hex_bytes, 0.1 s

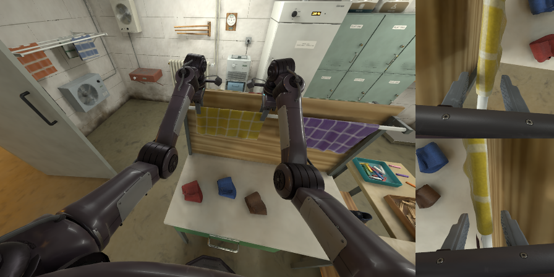R 252 372 531, 3 98 18, 18 -19 97, 46. L -39 371 586, 3 98 18, -17 18 -97, 46. Base. Head 9 45. Camera 1649, 0 71 71, 100 0 0

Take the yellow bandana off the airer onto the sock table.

80180381A81180A80295F7FA7FE8117E880580094E800800800800800
